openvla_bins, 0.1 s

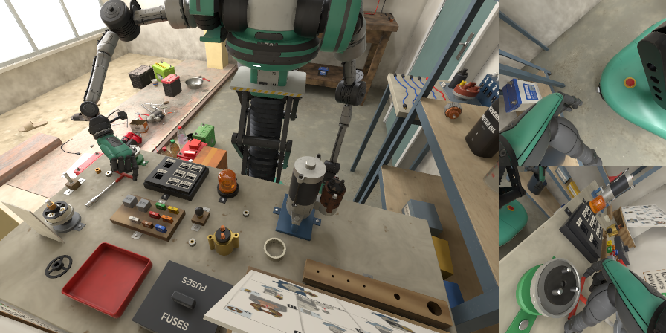R -433 24 806, -14 88 46, 90 30 -30, 61, tips 15 -8 124, 14 92 125, 7 44 74, -10 40 66, -21 39 60. L 360 157 1222, 10 31 95, 19 -94 29, 96, tips 15 12 123, 21 -106 124, 4 -106 125, -13 -107 122, -28 -104 102. Base. Camera 1447, 1 -72 -70

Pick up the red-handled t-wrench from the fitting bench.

128 128 128 128 128 128 121 128 128 128 128 126 129 128 128 128 128 128 128 128 128 128 128 128 128 128 128 128 255 128 128 128 128 128 128 128 128 128 128 128 128 128 128 128 128 128 128
